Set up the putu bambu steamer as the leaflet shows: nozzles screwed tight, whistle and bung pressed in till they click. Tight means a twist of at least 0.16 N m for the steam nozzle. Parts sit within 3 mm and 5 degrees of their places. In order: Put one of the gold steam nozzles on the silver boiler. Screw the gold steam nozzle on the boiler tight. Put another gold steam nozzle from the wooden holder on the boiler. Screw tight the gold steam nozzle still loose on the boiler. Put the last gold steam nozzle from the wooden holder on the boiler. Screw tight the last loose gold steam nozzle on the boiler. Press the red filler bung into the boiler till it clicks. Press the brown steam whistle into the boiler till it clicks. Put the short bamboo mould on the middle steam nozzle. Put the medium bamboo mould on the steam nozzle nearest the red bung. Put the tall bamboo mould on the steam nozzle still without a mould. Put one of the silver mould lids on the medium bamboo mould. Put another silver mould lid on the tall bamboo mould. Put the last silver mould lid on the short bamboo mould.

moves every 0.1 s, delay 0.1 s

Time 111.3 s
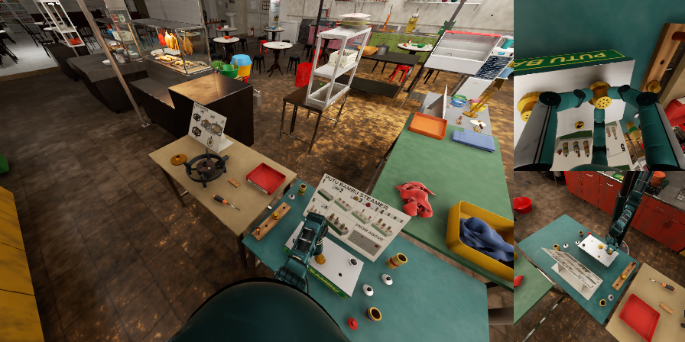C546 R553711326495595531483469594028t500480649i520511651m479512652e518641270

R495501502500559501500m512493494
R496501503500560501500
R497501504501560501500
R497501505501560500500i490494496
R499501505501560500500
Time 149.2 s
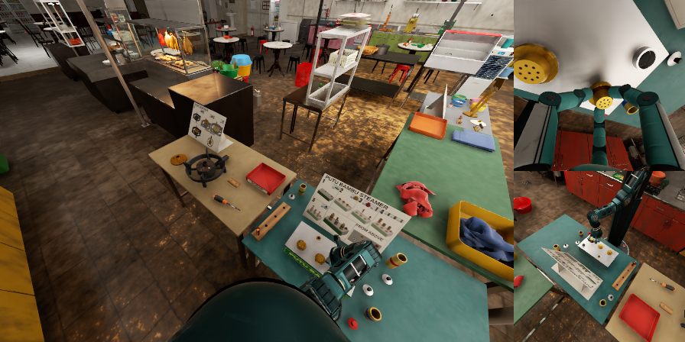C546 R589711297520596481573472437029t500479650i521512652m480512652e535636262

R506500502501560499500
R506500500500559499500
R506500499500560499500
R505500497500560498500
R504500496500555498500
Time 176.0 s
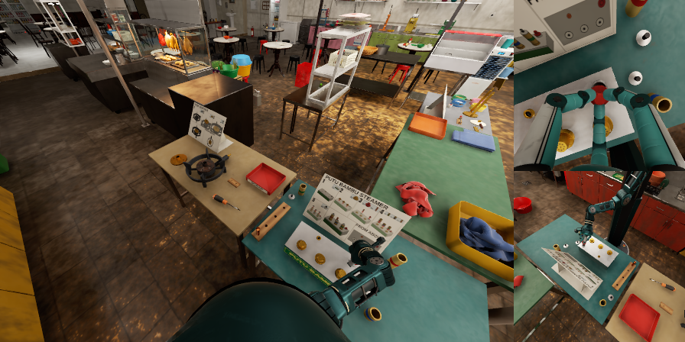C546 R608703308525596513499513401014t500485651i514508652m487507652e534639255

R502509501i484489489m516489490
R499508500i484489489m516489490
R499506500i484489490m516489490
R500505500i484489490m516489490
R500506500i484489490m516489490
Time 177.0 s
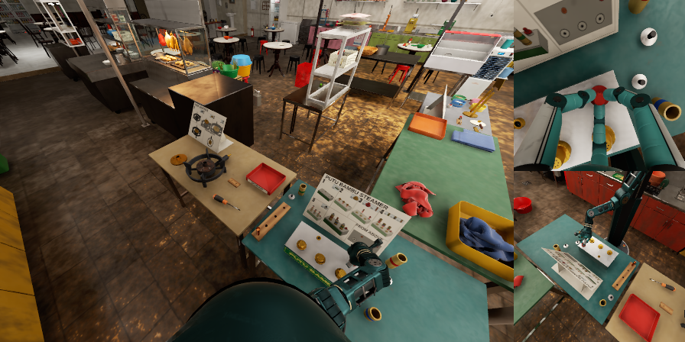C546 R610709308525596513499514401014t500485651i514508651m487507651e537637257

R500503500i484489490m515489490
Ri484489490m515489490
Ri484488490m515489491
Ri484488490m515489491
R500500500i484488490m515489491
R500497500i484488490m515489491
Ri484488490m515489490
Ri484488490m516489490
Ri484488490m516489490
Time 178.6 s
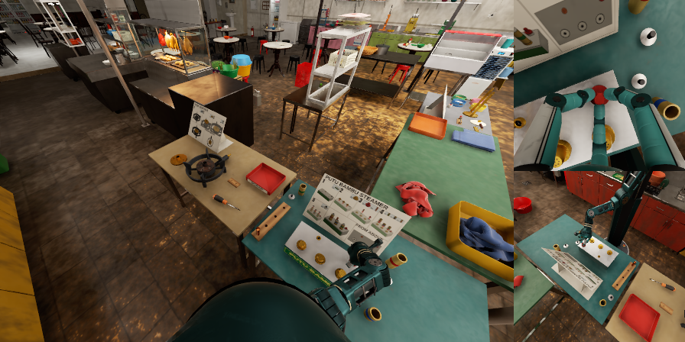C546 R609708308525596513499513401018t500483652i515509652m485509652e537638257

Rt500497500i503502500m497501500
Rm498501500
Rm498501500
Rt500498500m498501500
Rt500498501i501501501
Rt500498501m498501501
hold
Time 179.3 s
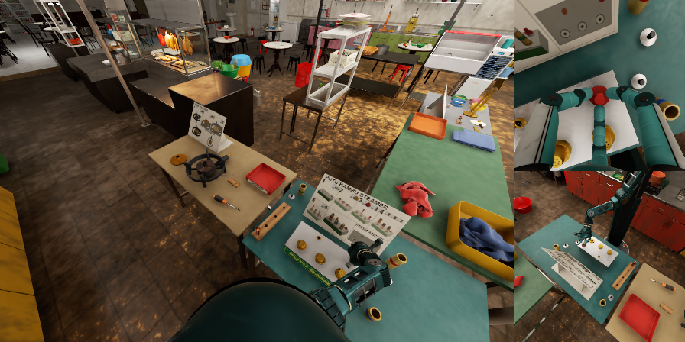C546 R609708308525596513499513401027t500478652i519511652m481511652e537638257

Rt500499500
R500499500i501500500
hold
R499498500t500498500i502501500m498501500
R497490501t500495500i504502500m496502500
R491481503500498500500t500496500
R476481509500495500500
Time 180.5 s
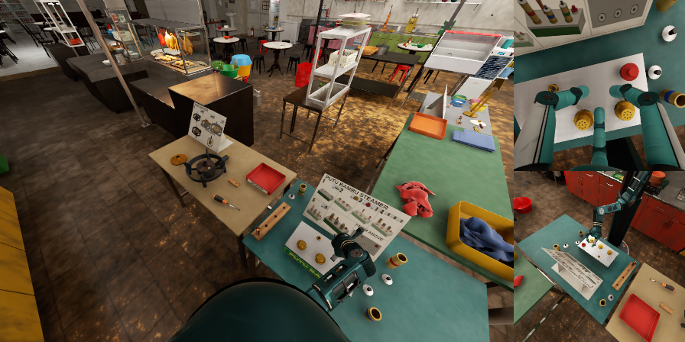C546 R589700316523596517515513402037t500473652i523513653m477513653e522644254

R451501519500487500500
R450501519501486501500
R450501518501485501500
R450500519500485501500
R450500519500485501500
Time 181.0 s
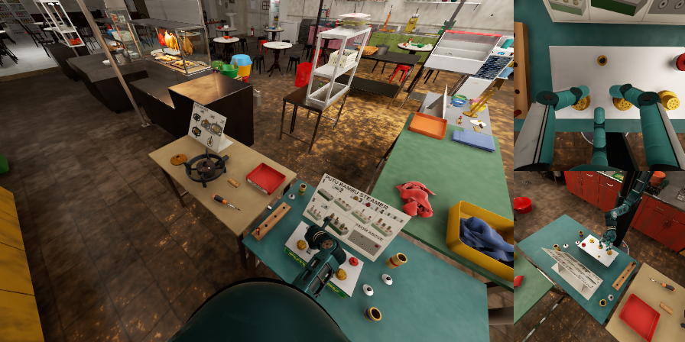C546 R562700326518596522539514409037t500473652i523513653m477513653e511647251

R450501519501485500500
R451501518501485500500
R451500519500484501500
R450500519500484501500
R450501519501485501500
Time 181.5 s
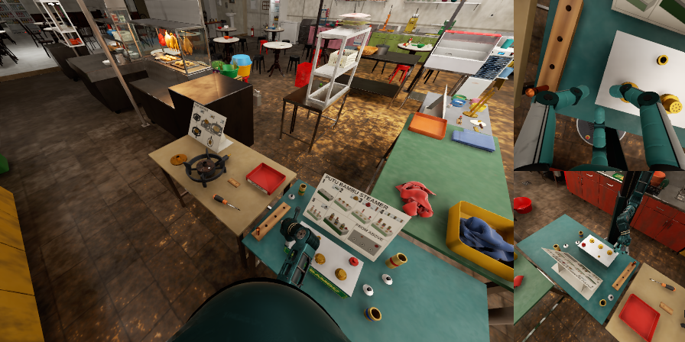C546 R535700336512596526563513423037t500473652i523513653m477513653e505648251

R451503519501485501500
R452504519500485501500
R452508518500485501500
R455512516500487501500
R468516512501491501500
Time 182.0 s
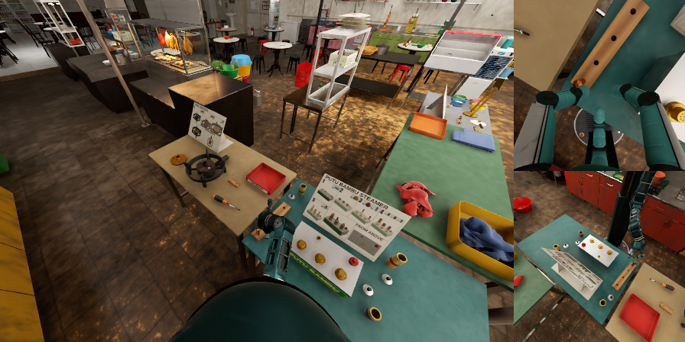C546 R508703347503596528581514443037t500473652i523513653m477513653e503647257

R482516507501494500500
R493511503
hold
R500500499500500501500
hold
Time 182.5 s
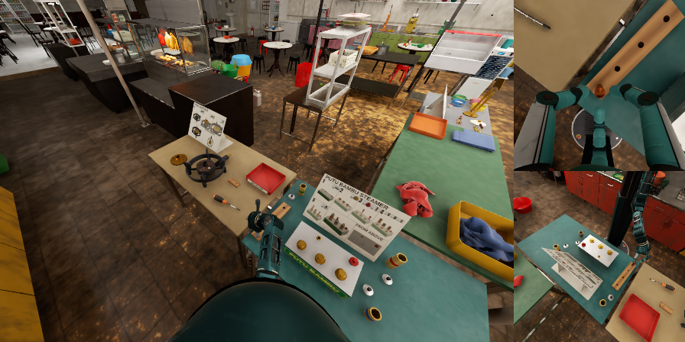C546 R498709350501596529586514452037t500473652i523513653m477513653e502646261

hold
hold
R501509500t500501500i498499499m502499499
R501520500t500505498i493496497m507496497
R501530500t500502500i498499500m502499500
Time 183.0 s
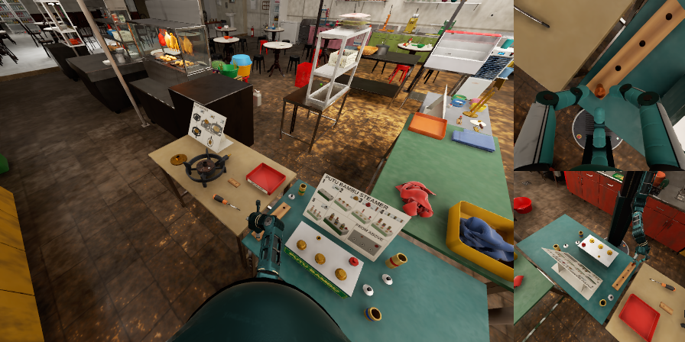C546 R499711350500596529586515452036t500473652i522513652m477513652e502646261

R500534501t500503499i496498499m504498499
R500531500t500507497i491495496m509495496
R500524500t500500501i499500500m501500500
R500513500t500504499i495497498m505497498
Rt500496502i506503503m494503503
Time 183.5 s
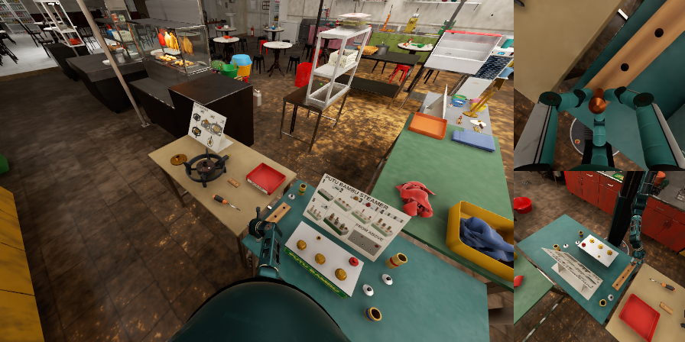C546 R499726350500596529586514452021t500479651i515509650m485509650e503644266

hold
hold
Rt500499501
Rt500502500i498499500m502499500
Rt500508500i493496500m507496500
Rt500507500i495497500m505497500
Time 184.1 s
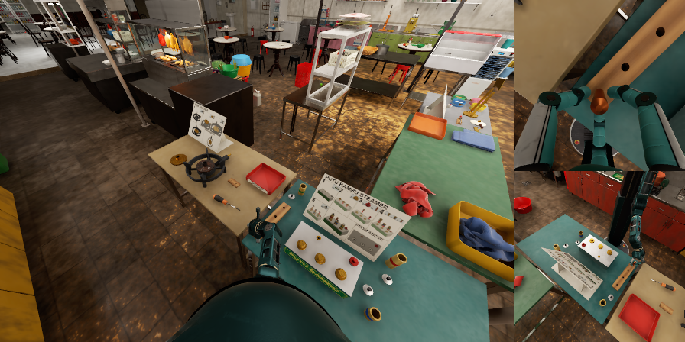C546 R499727350500596529586515452029t500477652i520511652m480511652e503644267

Rt500504499i495497498m505497498
Rt500501500i499499500m501499500
Rt500499500i500500501m503498500
Rt500504498i495497498m504498498
Rt500510496i488493493m511494494
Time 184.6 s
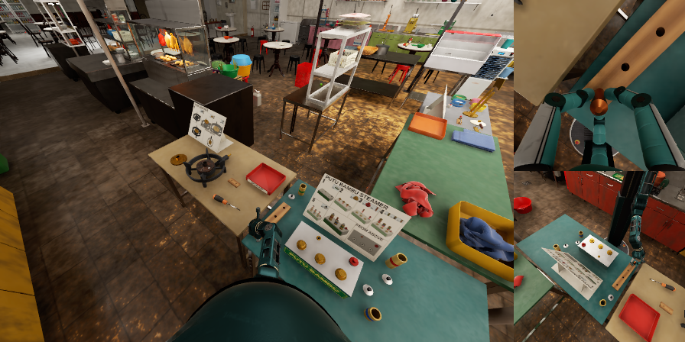C546 R499727350500596529586515452018t500482652i515509653m486508652e503644267

Rt500511495i487492492m511493493
hold
Rt500509496
Ri489494494
hold
R500498500
R500488500
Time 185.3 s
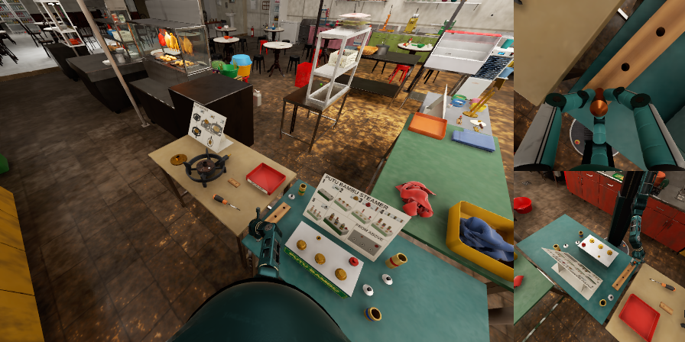C546 R499727350500596529586515452014t500484651i514508652m488507651e503644267

R501476500
R508464498500502500500
R517456496499505500500
R530459494499509500500t500510495i487493493m512493493
R540467492499512500500t500512495i485492492m514492492
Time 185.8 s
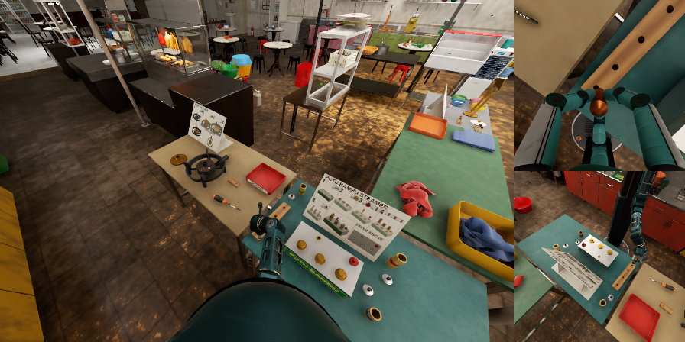C546 R502712349501596529585515449014t500484651i514508651m488507651e503646261

R547477490498514501500t500513493i483491490m516491490
R551483491498516501500i483491490
R553489491498516500500i483491490
R553493490499516500500i483491490m515491491
R554495490499516500500
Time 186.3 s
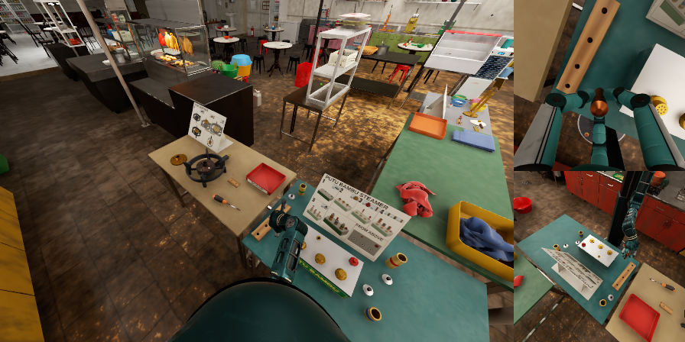C546 R527700344507596525569514429013t500484651i514508651m488507651e507647258

R554496489499516501500
R553496490498515501500t500511495i485492492m513492492
R553497490498515500500t500513494i483491490m515491491
R553498490499514500500i483491490
R551500490499514500500
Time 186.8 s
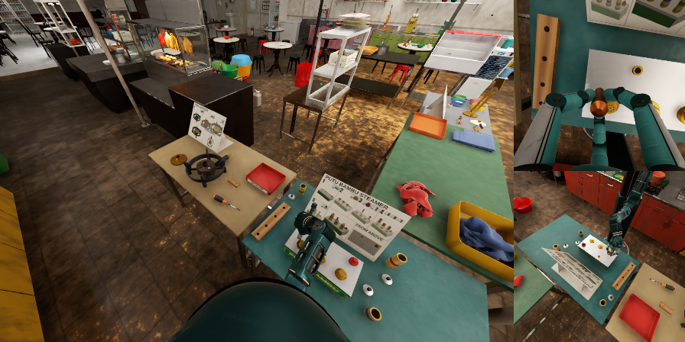C546 R556698339511597521545513412014t500484651i514508651m488507651e515645260

R540502492499511500500t500512494i485492492m513492492
R527504494499507500500t500513494i483491491m515491491
R514503497i483491491
Rt500509496i489495494m510495495
Ri489495494
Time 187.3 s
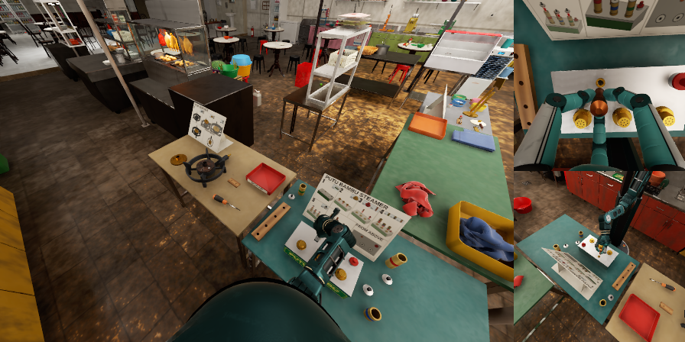C546 R574699335513598517530513405013t500484651i514508652m488507651e523641263

R499500501i489495494
Ri488495494
R500500500
hold
hold
R504504503i488495494
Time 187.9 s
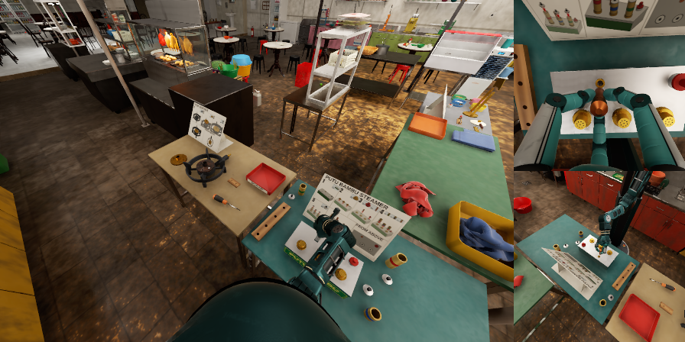C546 R574699335514598517530512405014t500484652i514508652m488507651e524641263

R507509506i488495494
R505510505i488495494
R502510502i488495494
R500508500i488495494
R499506500500501500500i488495494
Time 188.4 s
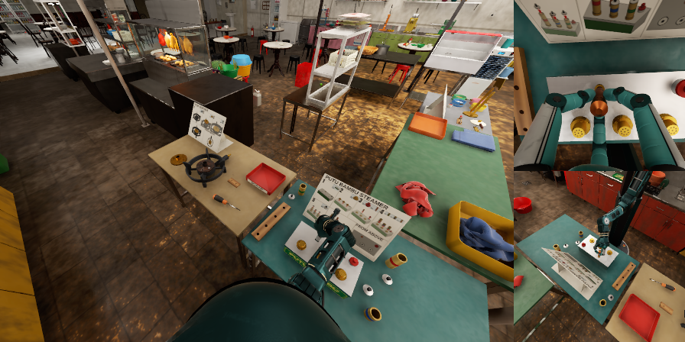C546 R576703337514598517530512405014t500484652i514508652m488507651e526640265

R499506500i488495494
R500507500i488495494
R500508500i488495494
R500507500i488495494
R500504500i488495494
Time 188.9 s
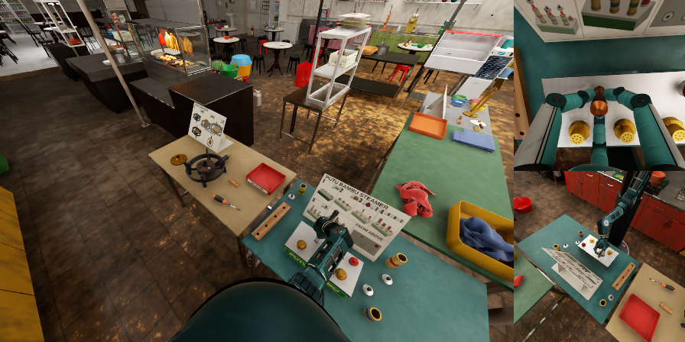C546 R576707337514598517529512405014t500484652i514508652m488507651e527639266

Rt500511495i486494493m512494493
R500504500t500512494i485493492m514493492
Rt500514493i483492491m515492491
Ri483492491m515492491
Ri483492491m515492491
R500503500i483492491m515492491
R500500500i483493491m515492491
R500497500i483493491m515492491
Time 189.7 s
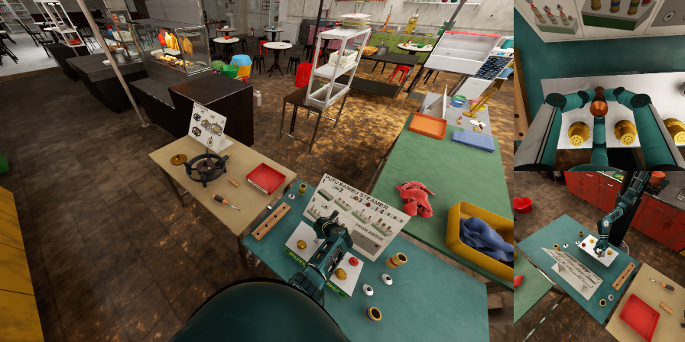C546 R577707337514598517529513405013t500485651i514508651m488507651e527639266

R500497500t500511494i486494492m512494493
Rt500510495i487495494m511495494
Rt500511494i485494492m513494493
Rt500513493i484493491m514492491
R500499499t500514493i483493490m515492491
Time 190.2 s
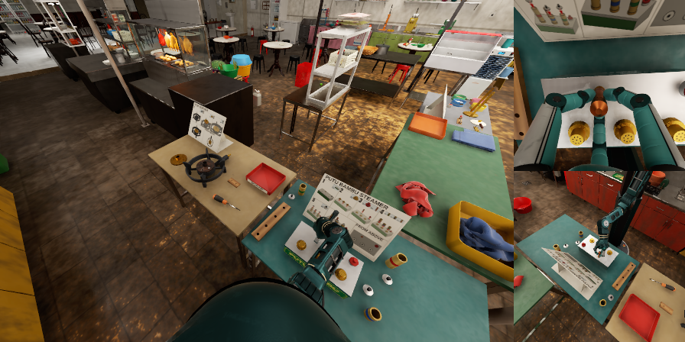C546 R576707337514598517529512405014t500484651i514508652m488507651e526639266

Ri483493490m515492491
Ri483493491m515492491
Ri483493491m515492491
Rt500512494i485494492m513493492
Rt500505498i494497497m506497497
Rt500499500i501500500m499500500
R500498500t500499500
R500499500t500498500i501501500m499501500
Ri502501500m498501500
Rt500496500i504502500m496502500
Rt500493500i507504500m492504500
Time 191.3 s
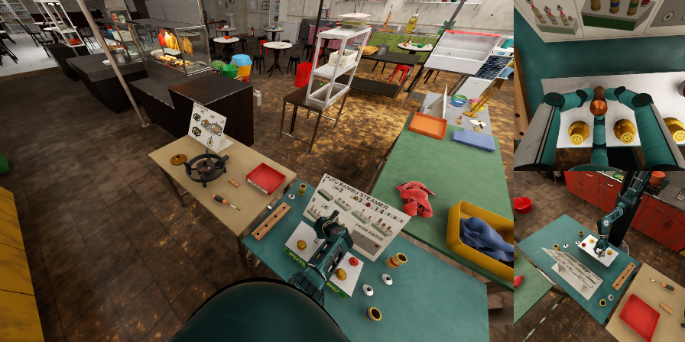C546 R576707337514598517529512405019t500481652i516509652m486508651e526639266

Rt500493500
Rm495503501
Rm497502501
hold
R500499500
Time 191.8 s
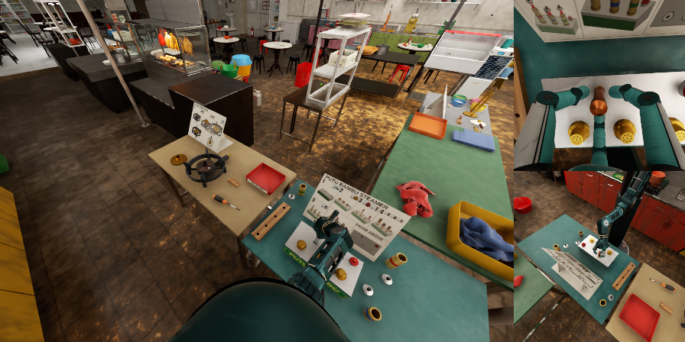C546 R576707337514598517529512405035t500474652i522513652m478513652e526639266

hold
Ri501500500
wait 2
R500489500t500494500i505503500m495503500
R500476499t500489500i509505500m490505500
R502465495500501500500t500488500i510506500m490506500
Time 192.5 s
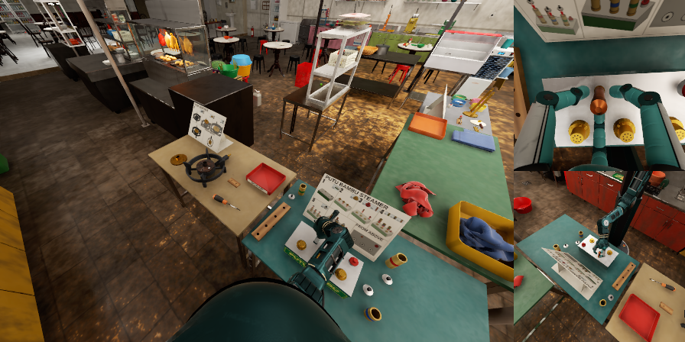C546 R576705337514598517529512405038t500473652i524514652m476514652e526640266

R506461488500502500500
R514467475500505499500
R521479463500508499500
R524487456501510499500
R525490455501511499500
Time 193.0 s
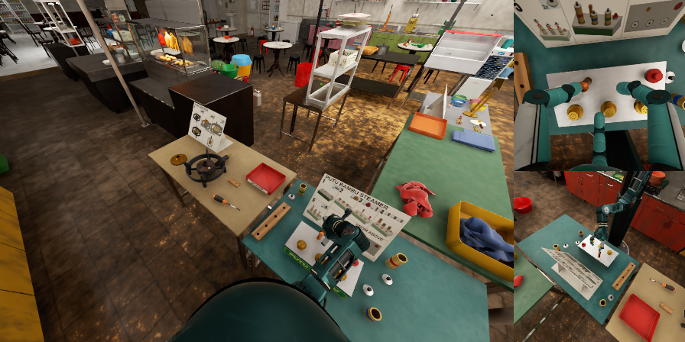C546 R582688327516597517523513403061t500461652i534519652m467519652e525642260

R525492455500511499500
R525493455500511499500
R525493455500512498500
R524493455500512498500
R524494455500511498500
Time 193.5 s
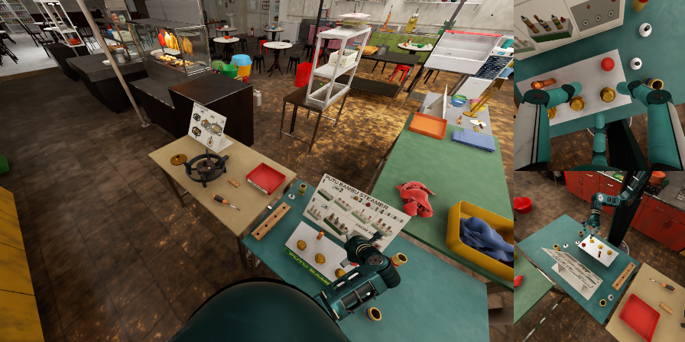C546 R595684302522597515503514401061t500461652i534519652m466519652e524644250

R525493455500511498500
R525493455500512498500
R525493456499512498500
R525493456499511499500
R523494458499510499500
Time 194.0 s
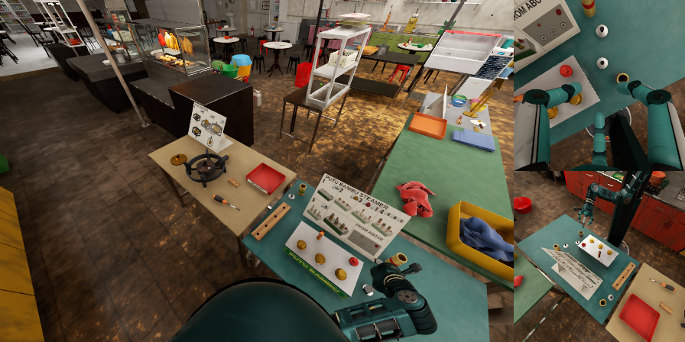C546 R609680278527596510482515403061t500461652i534519652m466519652e527644244

R519495466500508498500
R513497477500506499500
R506498488
hold
R500500500499500499500
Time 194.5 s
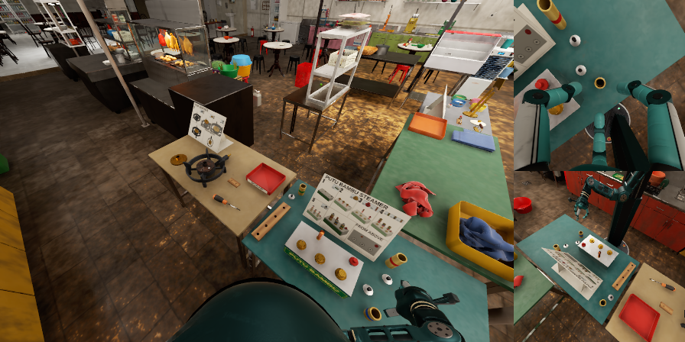C546 R617678262529595507470516406061t500461652i534519652m466519652e531642240

R500500501
hold
hold
R500503500e501503500
R500509500e501509500
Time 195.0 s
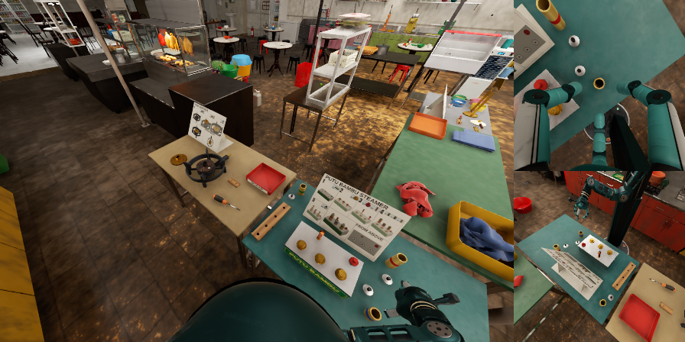C546 R617678262530595506470515406061t500461652i534519652m466519652e531642240

R500516500e501516500
R500521500e500520500
R500526500e499521500
R500524500e499521500
R500521500e500521500
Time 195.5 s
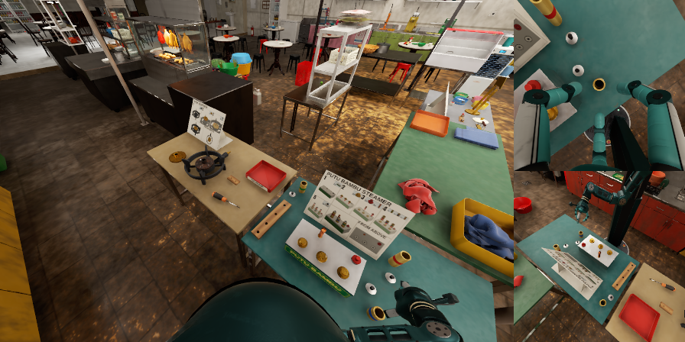C546 R618679262530595506470515406061t500461652i534519652m466519652e531643240

R500521500e500521500
R500520500e500521500
R499520500e500521500
R500520500e500521500
R500522500e500521500
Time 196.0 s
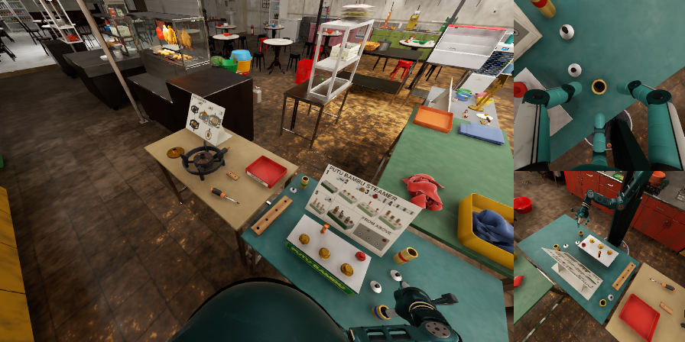C546 R617679262530595506470515406061t500461652i534519652m466519652e531643240

R500520500e501521500
R500520500e500521500
R500520500e500521500
R500521500e500521500
R500517500e501521500
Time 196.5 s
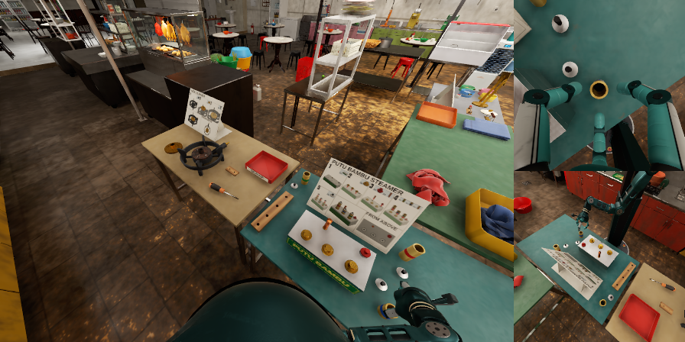C546 R618679262530595506470515406061t500461652i534519652m466519652e531643240

R500512500e502517500
hold
hold
hold
hold
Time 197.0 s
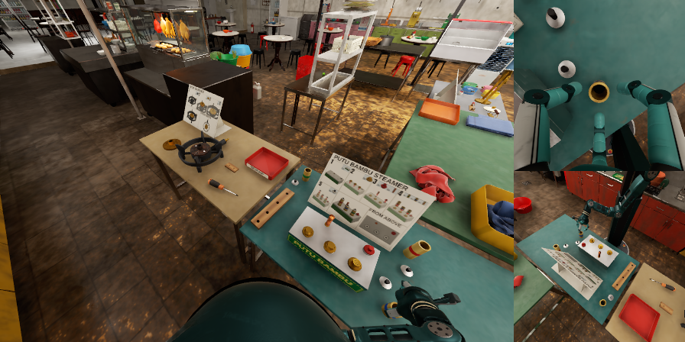C546 R618677262530595506470515406061t500461652i534519652m466519652e531642240

hold
hold
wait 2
R500507501
R500516501t500504500i495497499m506497499
R500525501t500501500i499499500m502499500
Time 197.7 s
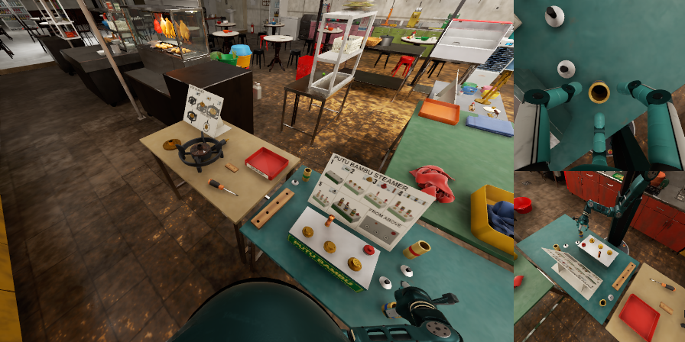C546 R618680262530595506470515406061t500461652i534519652m466519652e531642240

R500529500t500502500i497498500m503498500
R500527500t500508498i490494497m510494497
R499520500t500501500i498499500m502499500
R499510500t500506499i493496498m507496498
Rt500497502i505503502m494503502
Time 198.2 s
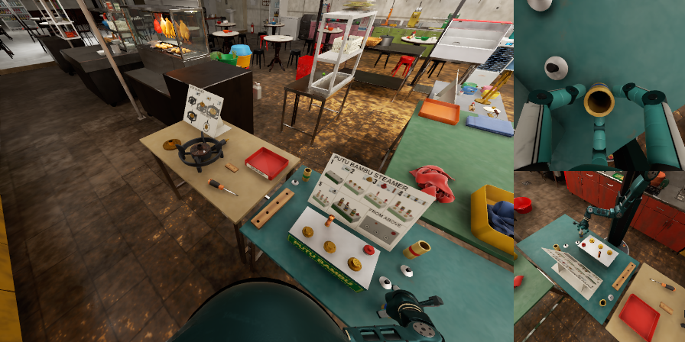C546 R618692262530595506470515406046t500467651i526515651m474515651e529643240

R500500500
Rt500496501
Rt500503500i499499501m502499501
Rt500506500i496498500m504497500
Rm505497500
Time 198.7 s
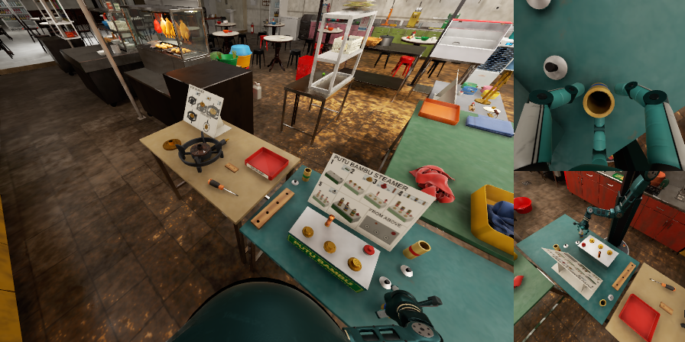C546 R618692262530595506470515406051t500466653i529517653m471517653e529643240

Rt500505500i496497500m505497500
Rt500504500i496498500m504498500
Rt500501500i499499500m501499500
Rt500506497i493496497m508495496
Rt500512495i486492494m515491493
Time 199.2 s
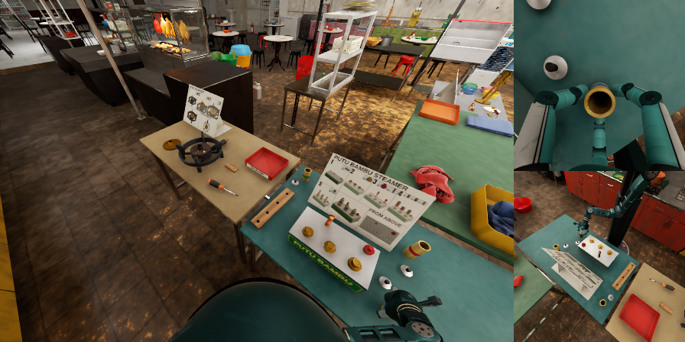C546 R618692262530595506470515406041t500471653i526515653m475514653e529643240

Rt500515494i483490492m518489491
Rt500513495i484491493m517490492
Rt500514494i483490492m518489491
hold
hold
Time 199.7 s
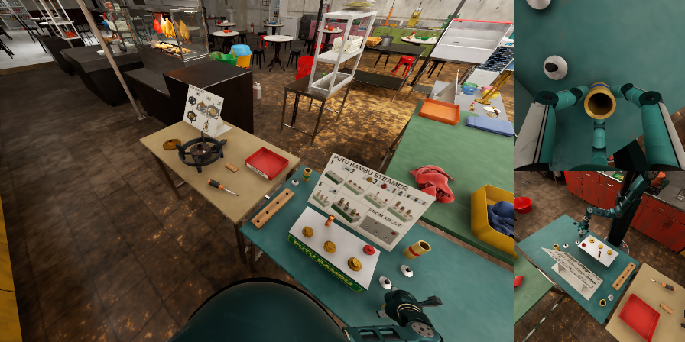C546 R618692262530595506470515406037t500474652i524514652m477514652e529643240

R500489500
R499476501
R496463505500499500500
R491455509500498501500
R485454515500496501500
